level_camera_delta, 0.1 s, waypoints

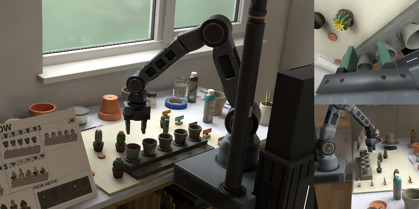R -31 717 1627, 0 100 5, 98 -1 19, 46. Base. Camera 846, 2 35 94, 100 -7 0

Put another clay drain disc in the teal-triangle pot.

R450506494508490503500 B500500500
